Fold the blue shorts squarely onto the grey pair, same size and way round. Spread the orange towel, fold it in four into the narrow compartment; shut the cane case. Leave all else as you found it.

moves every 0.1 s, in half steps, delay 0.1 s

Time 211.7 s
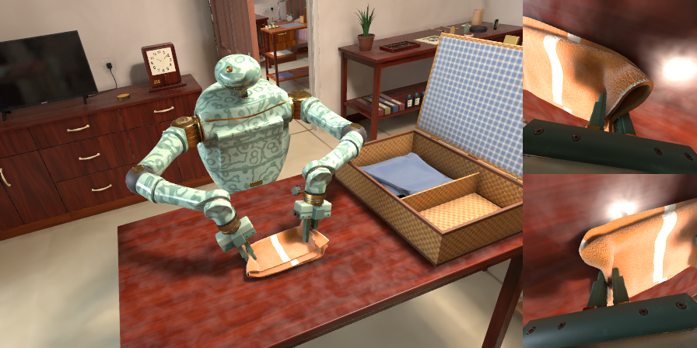C530 R471700460534594491589471534010e389641499 L515698476480593470589530535014e568647552

L501504502502500499493
L501504502502500499493
hold
hold
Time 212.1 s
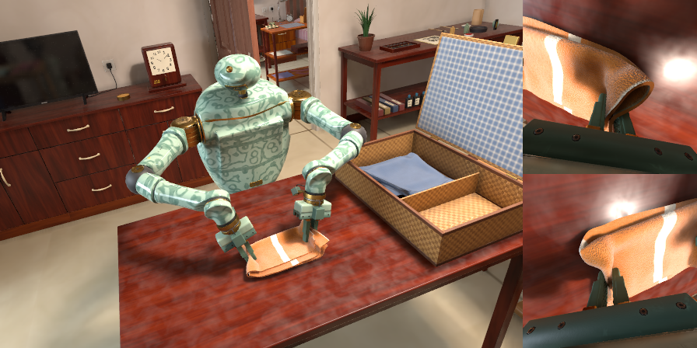C530 R471700460534594491589471534010e389641499 L515698476480593470589530535014e568647552

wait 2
R500492500499500503500 L501496502502500495500
R498484501496500506500 L503488501503500492500
R498480501497500508500 L503484501503500492500
R500480500497500508500 L501482502503500492500
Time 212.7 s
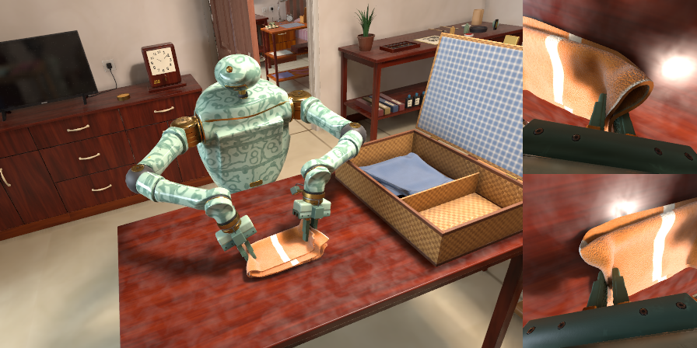C530 R471699459532594490590473535010e389639499 L515697476483594471590527535013e568645552

R501480502497500508500 L501482502503500492500
R499478503497500508500 L501480502503500492500
R498478501497500508500 L501480502505500491500
R498480501497500508500 L503480501504500489500
